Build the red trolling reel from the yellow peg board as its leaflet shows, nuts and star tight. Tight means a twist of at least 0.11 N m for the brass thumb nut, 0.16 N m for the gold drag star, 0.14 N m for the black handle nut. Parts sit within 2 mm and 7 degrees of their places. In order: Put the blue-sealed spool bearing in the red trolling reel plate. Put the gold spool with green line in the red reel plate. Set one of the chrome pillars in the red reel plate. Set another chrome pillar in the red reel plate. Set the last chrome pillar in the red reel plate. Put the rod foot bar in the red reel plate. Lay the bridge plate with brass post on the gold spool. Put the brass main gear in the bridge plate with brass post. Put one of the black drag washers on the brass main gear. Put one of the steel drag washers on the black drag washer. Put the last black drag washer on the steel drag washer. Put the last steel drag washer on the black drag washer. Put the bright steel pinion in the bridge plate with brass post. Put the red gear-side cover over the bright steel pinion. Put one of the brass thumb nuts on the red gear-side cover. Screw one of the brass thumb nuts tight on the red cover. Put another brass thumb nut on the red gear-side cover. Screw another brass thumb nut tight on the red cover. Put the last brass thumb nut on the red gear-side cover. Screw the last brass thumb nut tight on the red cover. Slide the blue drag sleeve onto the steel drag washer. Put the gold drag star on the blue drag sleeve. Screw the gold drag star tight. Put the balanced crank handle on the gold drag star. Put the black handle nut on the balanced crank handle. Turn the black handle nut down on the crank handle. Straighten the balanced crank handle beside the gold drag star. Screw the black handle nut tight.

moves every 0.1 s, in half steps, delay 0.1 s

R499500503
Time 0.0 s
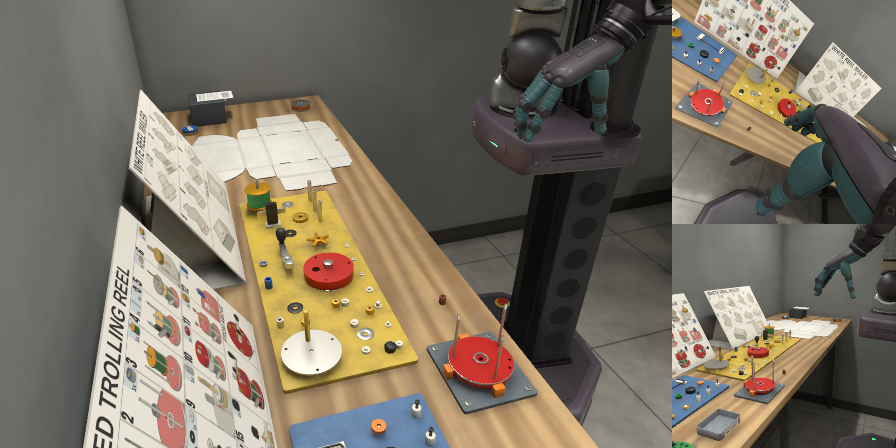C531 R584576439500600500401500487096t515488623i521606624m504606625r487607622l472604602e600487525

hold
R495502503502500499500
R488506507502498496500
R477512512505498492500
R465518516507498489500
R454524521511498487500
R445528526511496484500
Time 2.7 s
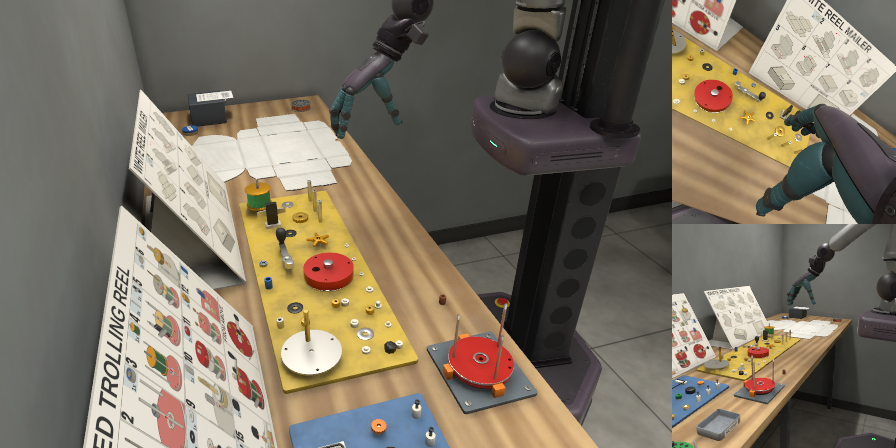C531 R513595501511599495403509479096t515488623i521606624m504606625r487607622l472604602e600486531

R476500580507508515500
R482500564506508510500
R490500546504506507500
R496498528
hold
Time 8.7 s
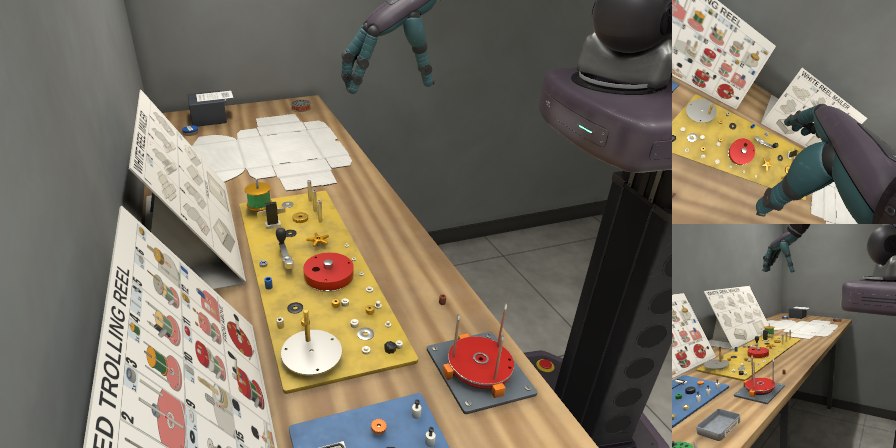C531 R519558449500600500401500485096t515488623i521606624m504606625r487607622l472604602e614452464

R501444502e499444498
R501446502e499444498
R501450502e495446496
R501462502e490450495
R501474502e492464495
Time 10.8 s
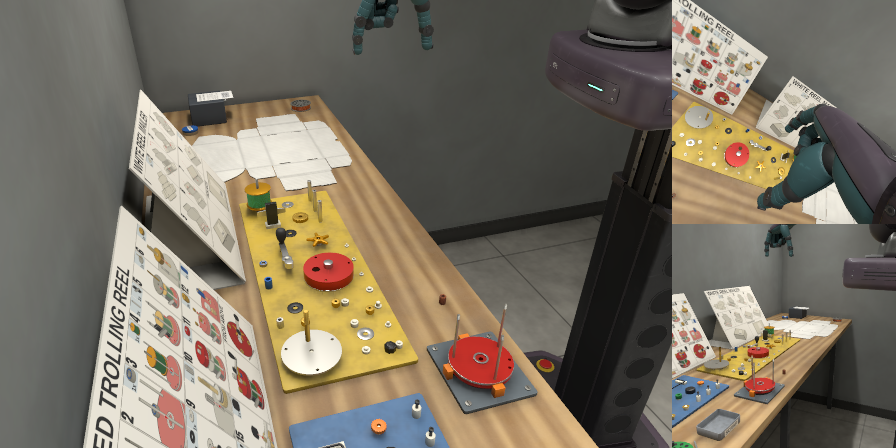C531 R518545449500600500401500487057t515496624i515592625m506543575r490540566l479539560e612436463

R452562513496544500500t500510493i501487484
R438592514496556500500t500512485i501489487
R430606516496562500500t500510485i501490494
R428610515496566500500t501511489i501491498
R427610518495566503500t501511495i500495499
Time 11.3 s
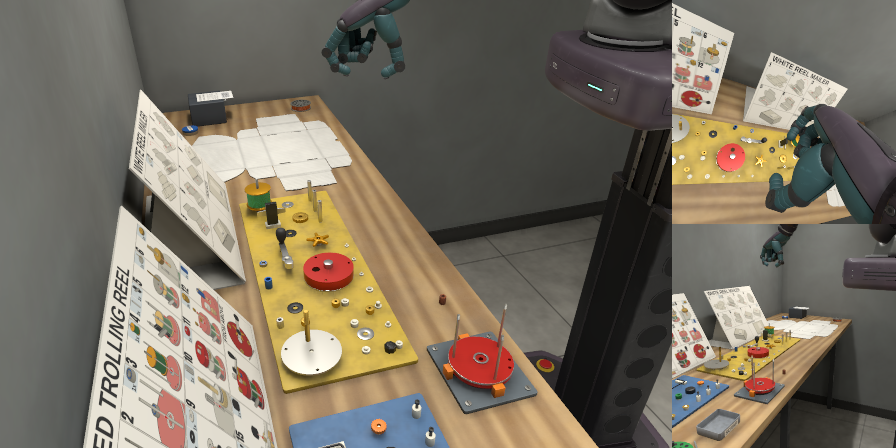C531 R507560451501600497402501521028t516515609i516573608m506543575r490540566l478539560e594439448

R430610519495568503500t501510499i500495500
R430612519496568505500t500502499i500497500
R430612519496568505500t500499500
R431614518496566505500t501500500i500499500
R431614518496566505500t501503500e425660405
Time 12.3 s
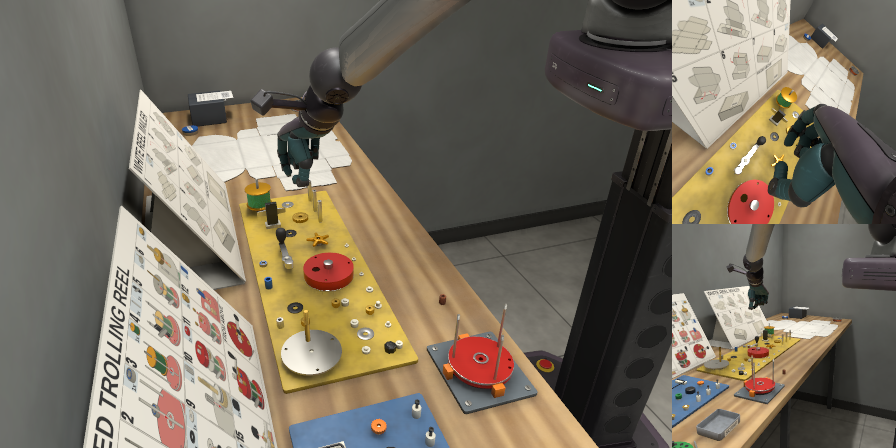C531 R477606457491599494461502592012t517527606i518565607m506544574r490540566l479539559e556495403

R433614517499564505500
R435612516499562505500
R447608513499550505500
R461602509499538505500
R480584505499522503500
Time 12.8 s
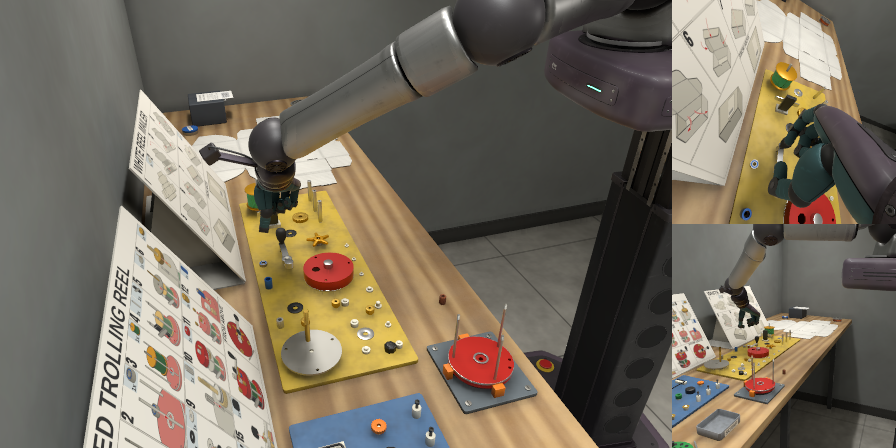C531 R463630460485599498503502600013t517527607i518566607m506543574r490540566l479539560e545529408

R490564503
R497536502500504500500
R501518502
hold
hold
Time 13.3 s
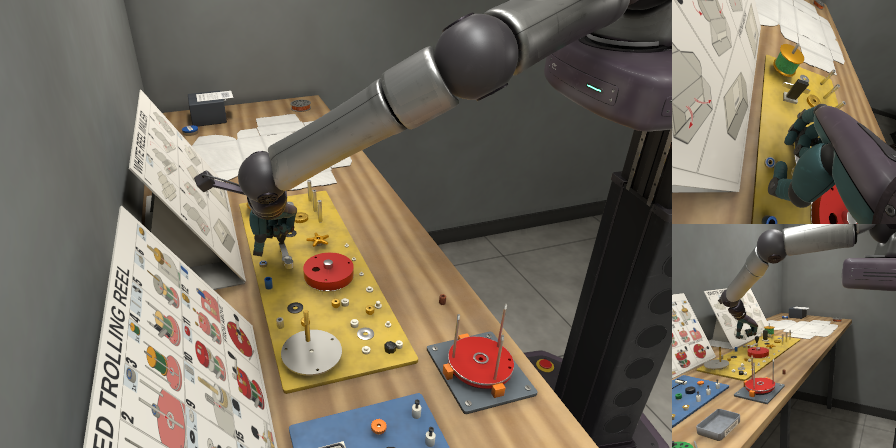C531 R461640461485599500510502599013t517527607i518566607m506543574r490540566l479539560e542542415

R501498502498500501500
hold
hold
R501512502
R501524502
R501538502
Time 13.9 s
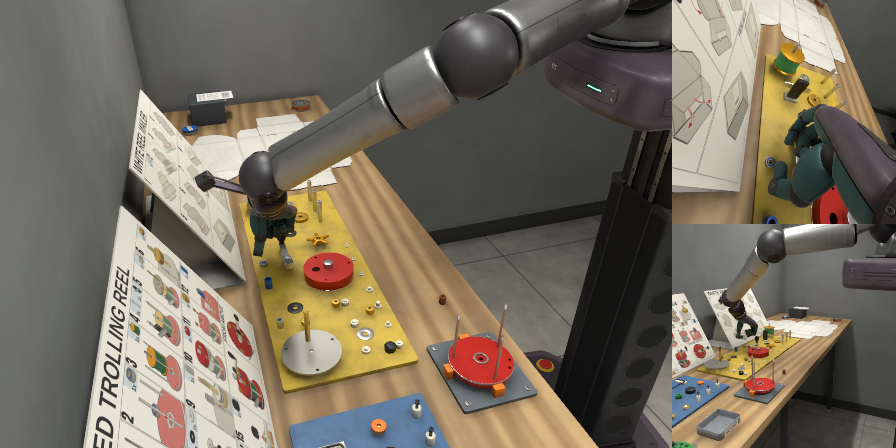C531 R461641460484599499510503599013t517527607i518566607m506543574r490540566l479539560e542542415

R501540502
R501540502
R501534502
R501526502
R501518502
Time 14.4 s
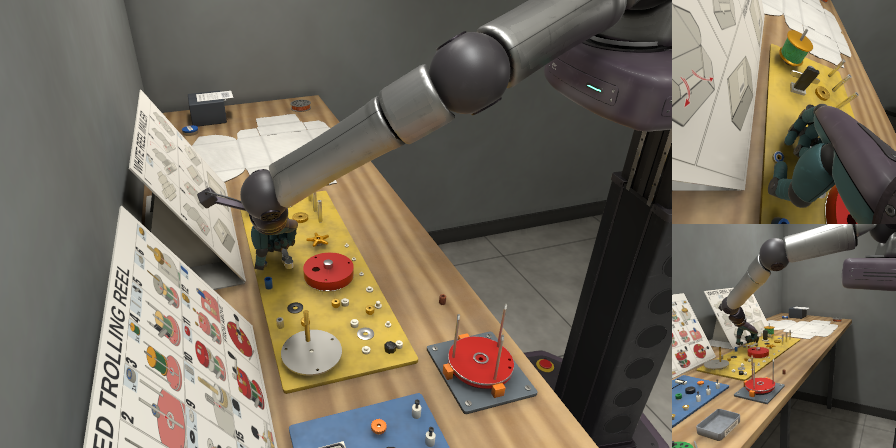C531 R461649460484599499510503599013t517527607i518566607m506543574r490540566l479539560e541548419

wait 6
R502498503
hold
hold
hold
Rt500505500i500495500
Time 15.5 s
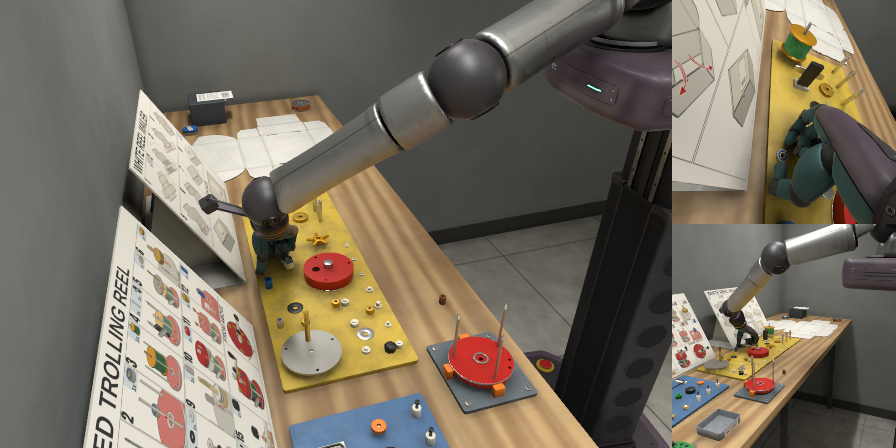C531 R461651461484599499510503599013t517527607i518566607m506543574r490540566l479539560e541550420

hold
hold
Rt500502500i500495500
hold
Rt500502500i500495500
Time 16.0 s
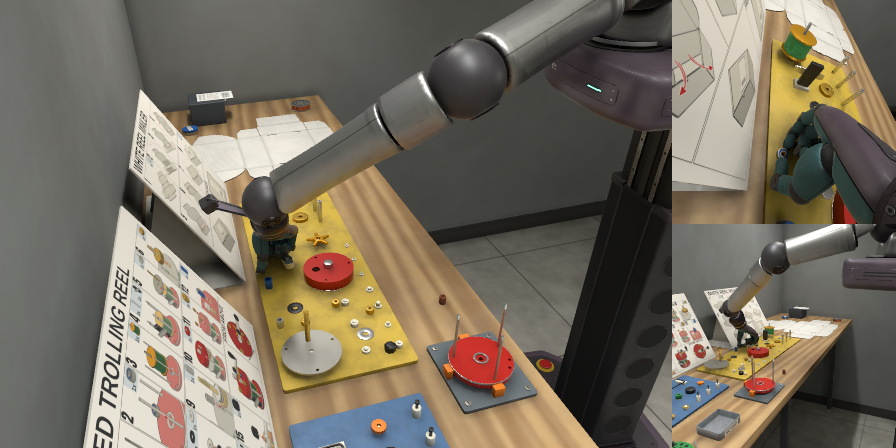C531 R461651461484599499510503599005t517532607i518560608m506543574r490540566l479539560e541550420

Rt500499499i500499499
Rt501501498i501498498m500500499r500500498l500500498
Rt501502498i501497498m500500497r500500497l501500497
Rt500503499i500496499
Rt500504499i500496499m500500497r500500497l501501497
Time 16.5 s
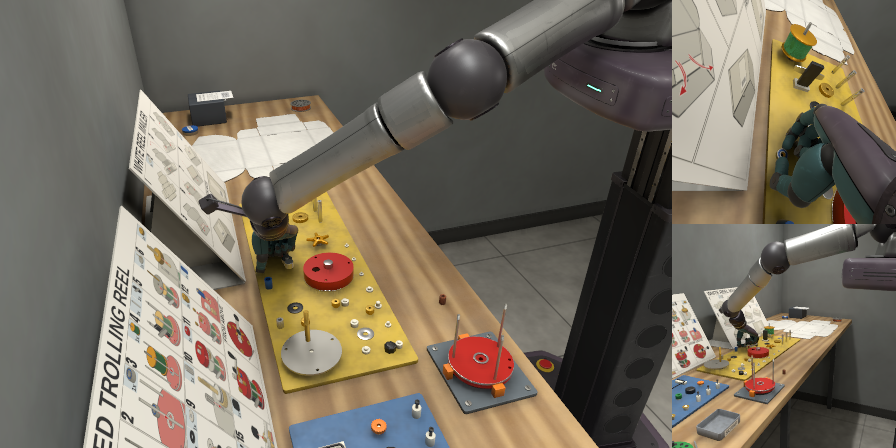C531 R461651461484599499510503599004t518532606i519559607m506543572r490540564l479539558e541550420

Ri501495498m500500497r500500497
Rm500500497l500500498
Rm500500497r500500497l500500498
hold
Rm500500497r500501497l500501498
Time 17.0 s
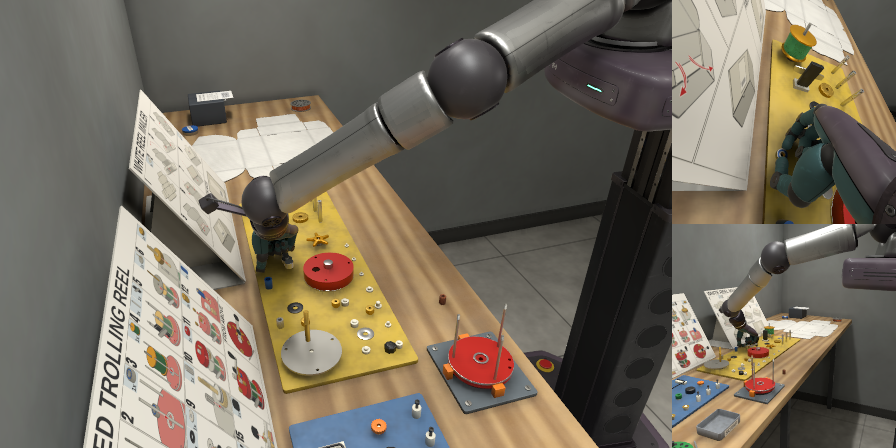C531 R461651461484599499510503599003t518533606i519559608m506543568r490540560l479540554e541550420

R501492502
R503482501m500500497r500501498l500501498
R504464500
R508446498500498500500
R521426488500492500500m500501499r500501499l500501499
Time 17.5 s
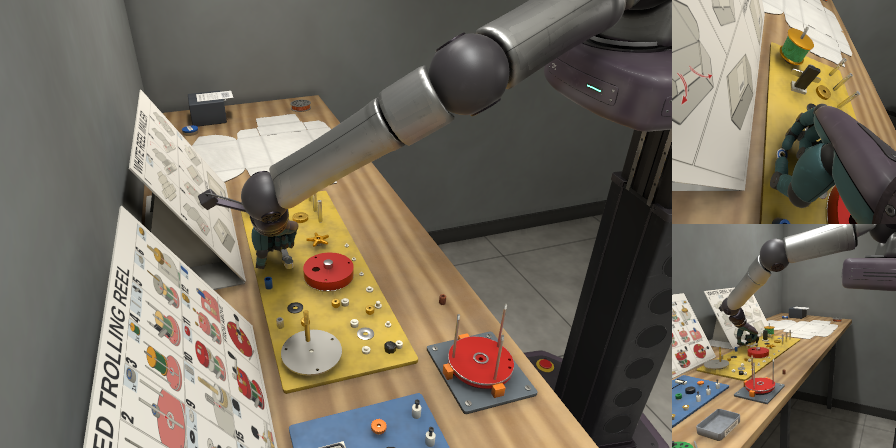C531 R461648460484599499510503599004t518533607i519559608m506543564r490541557l478541552e541548419

R539412472500484500500
R568418450498474501500e561410400
R591438434498464501500m500501499r499502499e583410394
R608460424498458501500
R614474418500456500500
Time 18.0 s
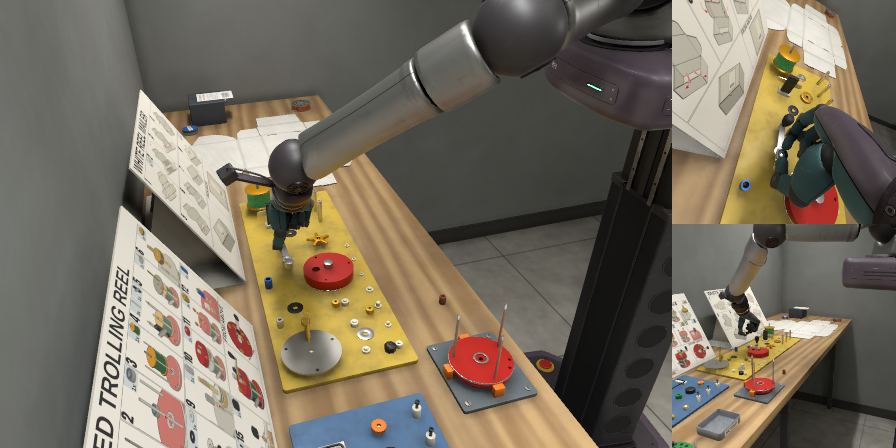C531 R472633452484599495494504600004t518533607i519559608m506545563r490543556l478542551e550531403

R616480417500454500500
R616482417500454500500
R616484417499454498500
R615484415497454499500
R615484415497454499500
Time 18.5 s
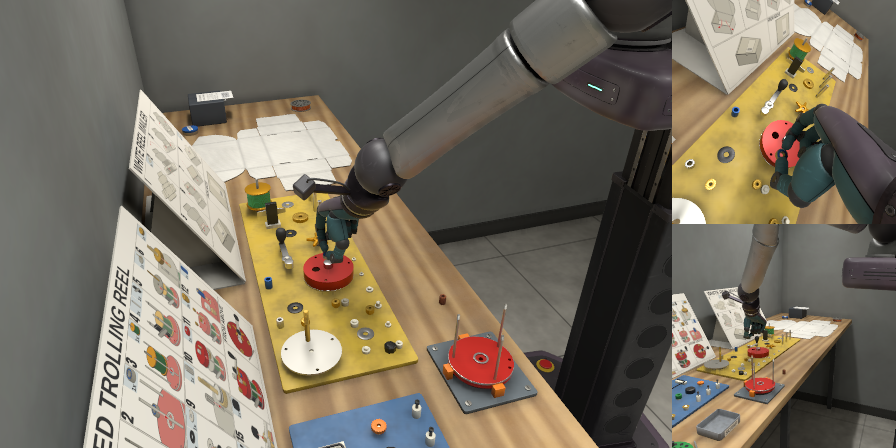C531 R495629434486599490462504593004t518533607i519559608m506545562r489543556l478542551e570516387

R615484415497454499500
R615484415497454499500
R615484415497454499500
R615484415499454498500
R615484415499454498500
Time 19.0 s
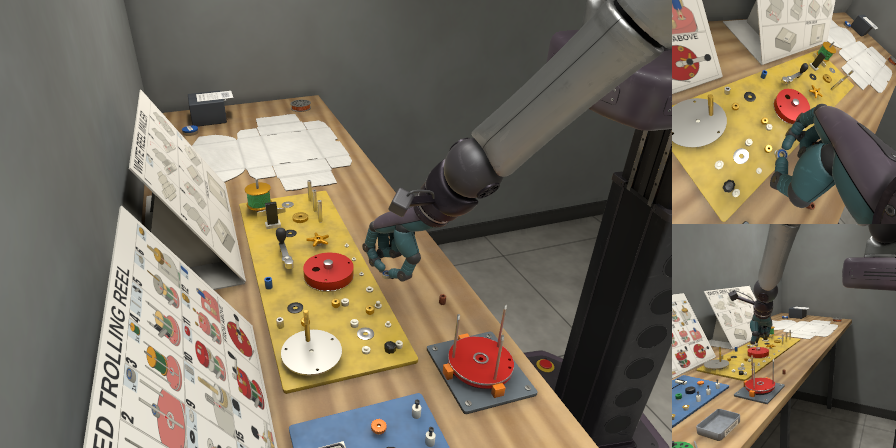C531 R519626415491598485434506575004t518533607i519559608m506545562r489543556l478542551e589505381

R614482413499454498500
R612484414497454499500
R606496420497456499500
R599516427497460499500
R571542448499470498500
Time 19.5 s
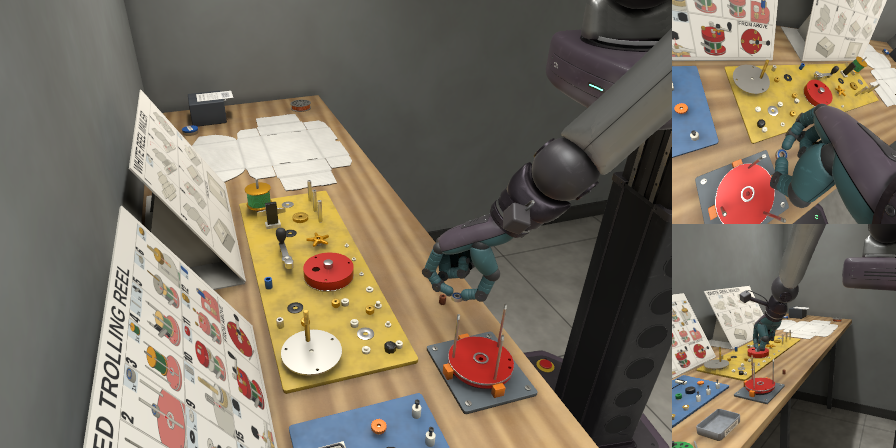C531 R542624397497598482414507550004t518533607i519559608m506545562r489543556l478542551e613498379

R544566469
R519582489500492500500
R505586497
R501578502
R499564503
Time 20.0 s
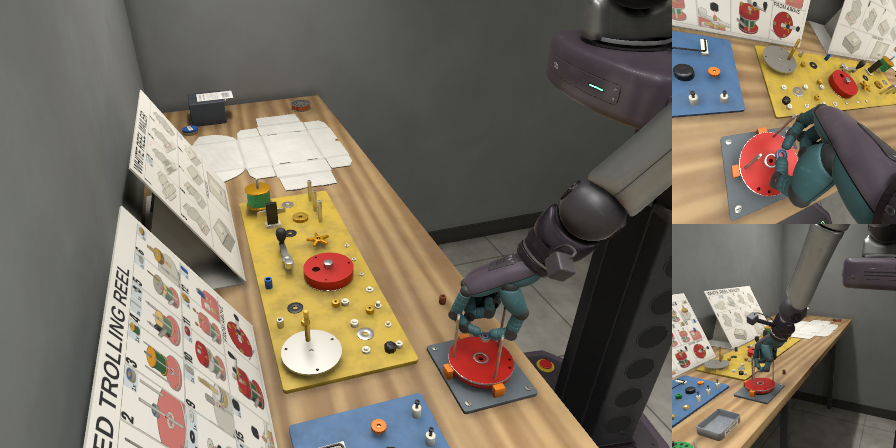C531 R549638392499598482409507540004t518533607i519559608m506545562r489543556l478542551e621510377

R499540503
R501520502
hold
hold
hold
R499502503
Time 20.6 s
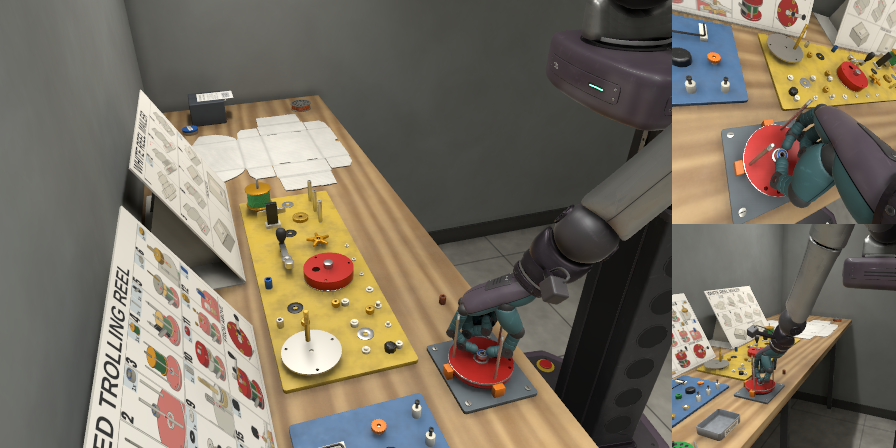C531 R549645392499598481409507540004t518533607i519559608m506545562r489543556l478542551e620518376

R499504503
hold
R499504503
hold
R500504504
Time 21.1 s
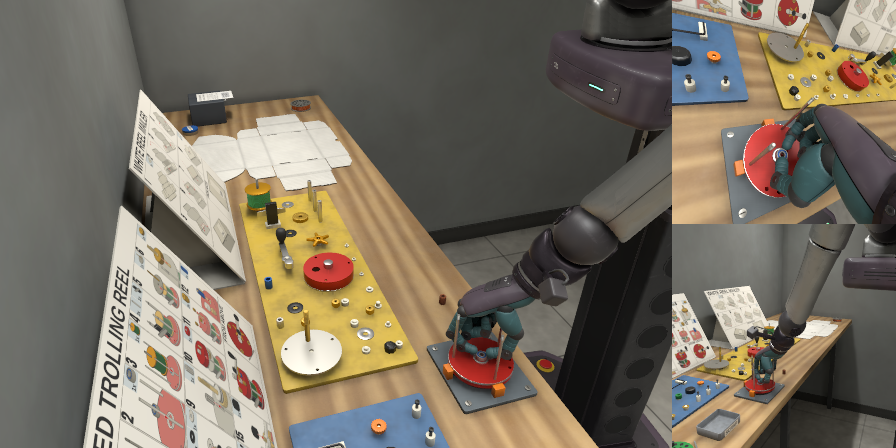C531 R549646392499598482409507540004t518533607i519559608m506545562r489543556l478542551e620519376

hold
R501502502
hold
hold
R499500503
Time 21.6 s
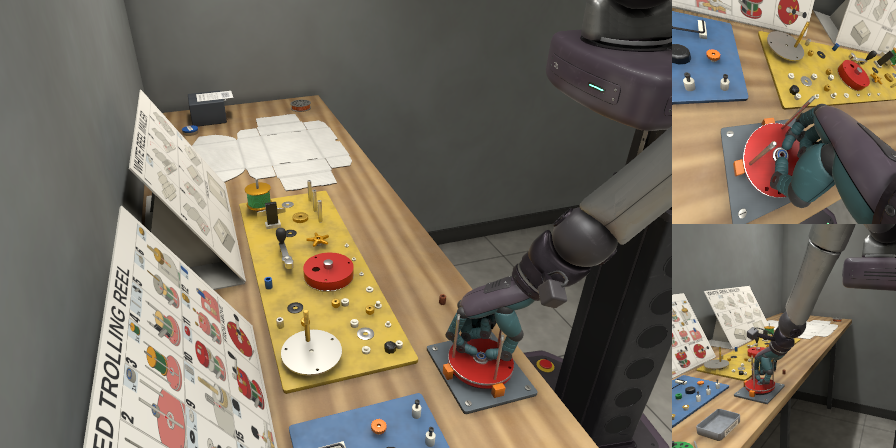C531 R549646392499598482409507540004t518533607i519559608m506545562r489543556l478542551e620520376

hold
hold
hold
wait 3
R499500503t499504497i500496499
hold
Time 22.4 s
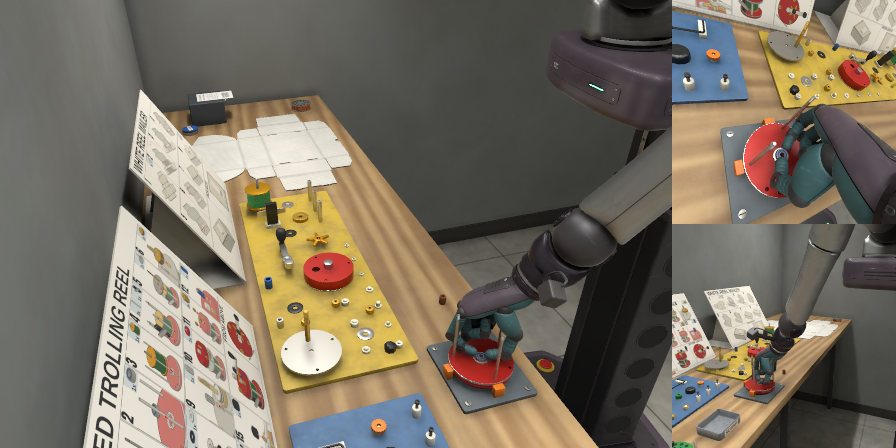C531 R549646392499598482409507540004t518532607i519558608m506545562r489543556l478542551e620520376

hold
Rt500502498i500498499
Rt501500500i501500500
Rt500498500i500502500
Rt500496501i500503500
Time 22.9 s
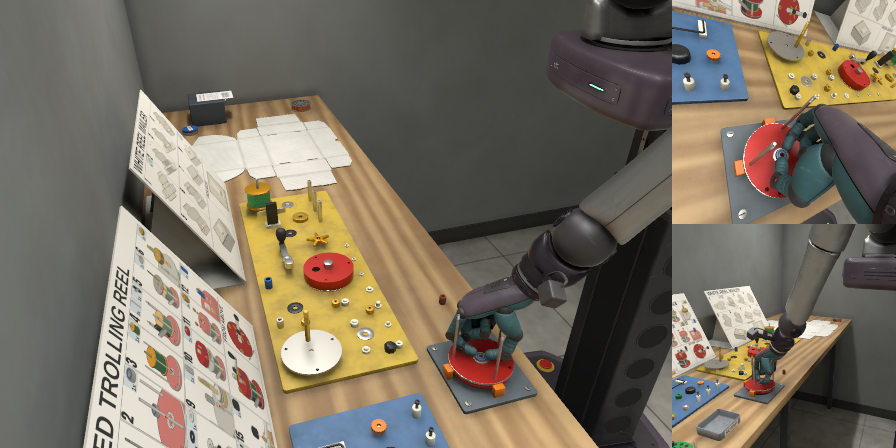C531 R549646392499598482409507540005t518532607i519558608m506545562r489543556l478542551e620520376

hold
Rt500499500i500503500m500499502r500499501l500499501
Rt500501499m500499504r500499502
Rm500499504l500500501
Rm500499506r500500504l501500501
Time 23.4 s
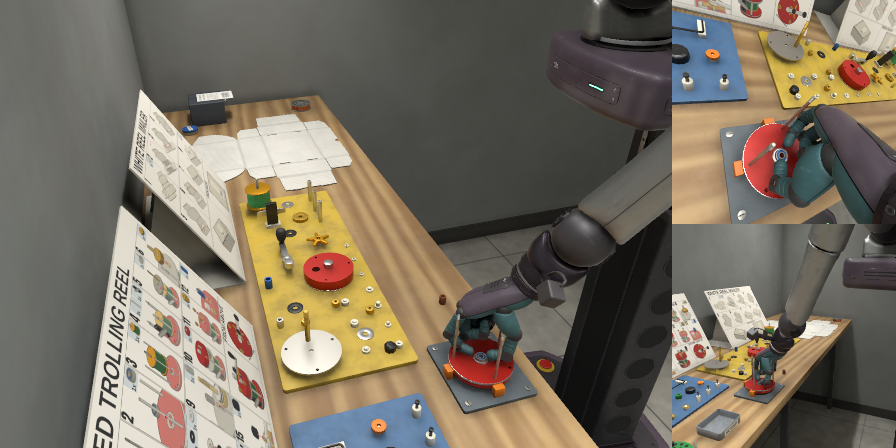C531 R549646392499598482409507540009t518530607i518563608m506544565r490542557l477541552e620520376

Ri499500500m500500506r500499503l502497504
Rm500500506r501497504l501499503
Rm500500504r500498504l500499502
R501496502m500500502r500499503l500500502
R501482502m500500501r500500502
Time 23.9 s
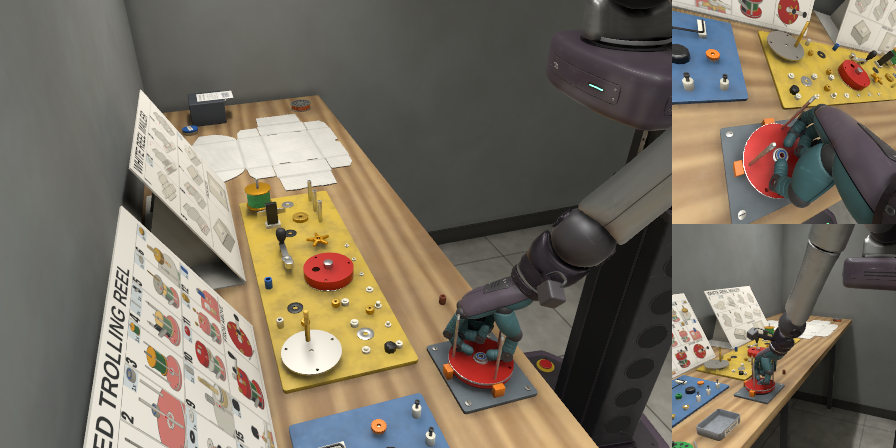C531 R549646392499598482409507540008t518530607i518563608m506543573r490540563l478540555e620520376

R501462502m500500501r500500502
R499434503r500500502l500500502
R499412503
R499400503r500501501
R501402502l501500501
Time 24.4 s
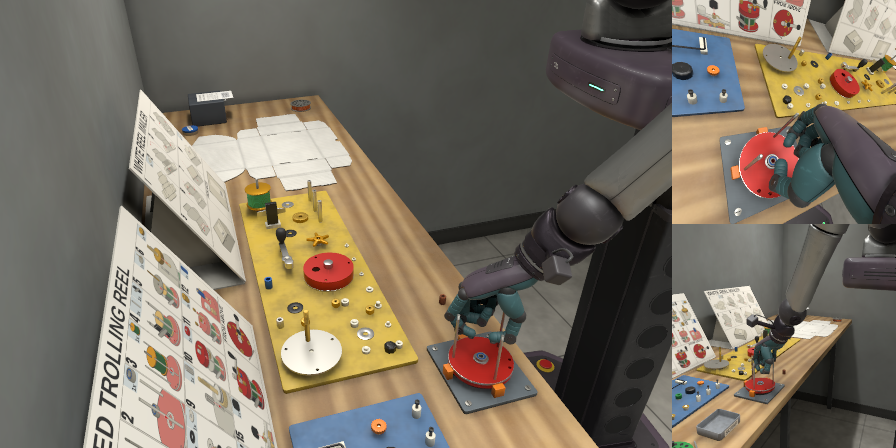C531 R549636392499598481409507540008t518530607i518563608m506543574r490540565l478539558e620511377

R501418502l501500501
R502440503
R501464502
hold
R501494502
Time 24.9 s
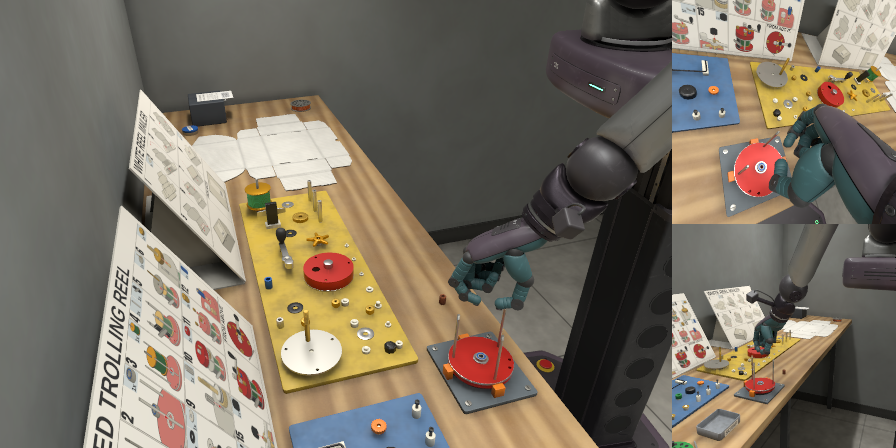C531 R549622392499598482409507540008t518530607i518563608m506543574r490540566l479539559e622496381

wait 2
Rt500500501i500501502
Rt500493509i498510511
Rt500478517i497525517
Rt500468516i498534513
Rt498468507i500527504
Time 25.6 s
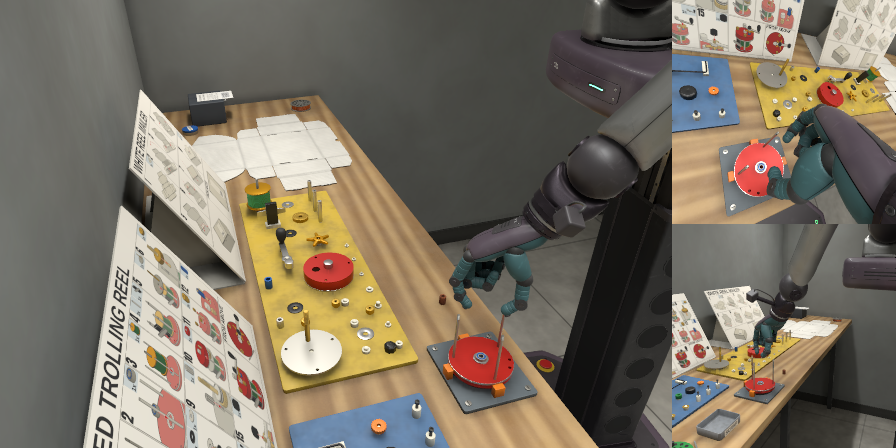C531 R549621392499598482409507540032t518516621i515582624m506543574r490540566l479539559e622495381

Rt497480500i501516498
Rt497489498
hold
Rt500498499
R499498503t500508501i500495501
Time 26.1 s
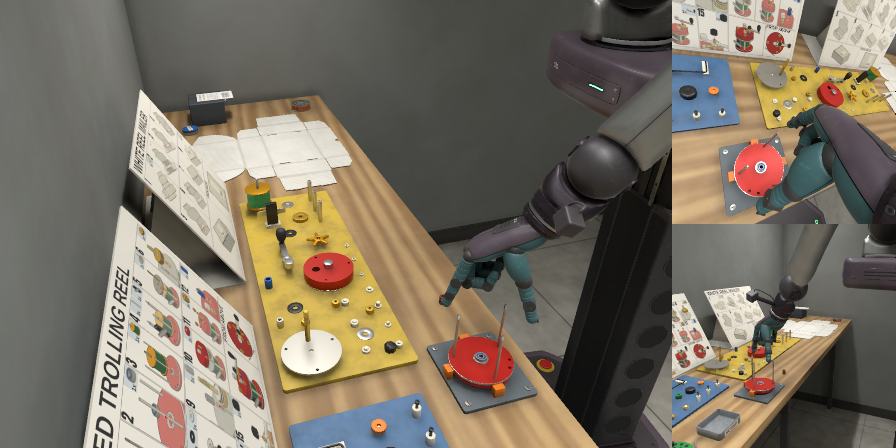C531 R549621392499598482409507540071t515488623i515605624m506543574r490540566l479539559e622496381

R493488511t500517501i500489501
R482478525t500516501i500486501
R463478550502500499500t500513500i500487500
R442486574t500514500i500487500e399478507
R425496596504500500500t500515500i500487500e369488511
